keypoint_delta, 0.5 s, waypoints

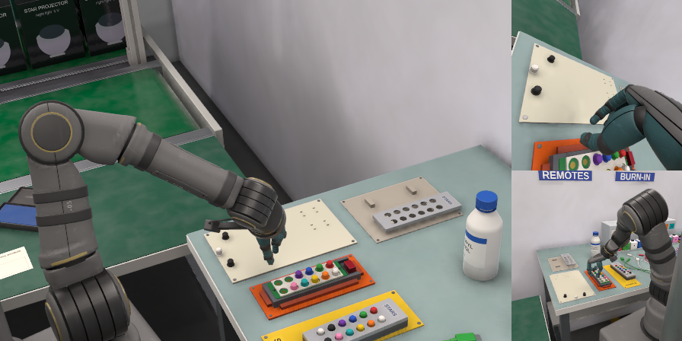R -41 910 1128, 0 100 1, 31 -1 95, 8, tips 13 25 104, 13 54 105, 5 37 62. Base. Camera 965, -4 55 84, 100 8 0

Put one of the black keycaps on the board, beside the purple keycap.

R418513619499499496501499504t500500500i500500500m500500500 B500500500
